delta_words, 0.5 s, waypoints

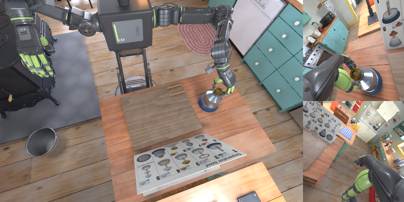R -388 444 389, 0 100 0, 19 0 -98, 96, tips 15 -12 123, 21 106 124, 4 106 125, -13 107 122, -28 104 102. L 374 664 397, -1 100 -1, -73 0 68, 42, tips 15 -18 124, 24 -75 125, 6 -75 125, -10 -39 64, -21 -39 58. Base. Camera 827, 1 90 44, 100 -1 0

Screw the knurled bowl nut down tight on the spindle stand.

R near 1 L right 3 down 1 tipaway 1 ccw 65 close 1t500500500i500500500m500500500r500500501l500500500 B500500500
